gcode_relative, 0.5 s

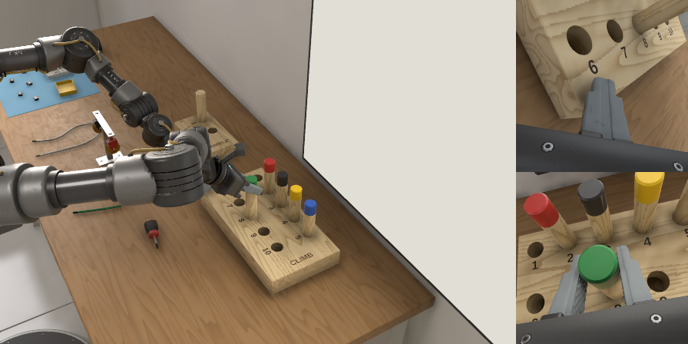R 670 -272 152, 75 -2 -66, -3 -100 0, 29. L 613 -123 67, 29 -80 -53, -61 -58 54, 0. Base. Camera 42 -1280 1182, 41 65 -64, 84 -54 0

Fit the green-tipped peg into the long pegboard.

T1 G91 G1 X-0.4 Y-0.7 Z-24.9 A0.0 B0.0 C0.0 S0.0
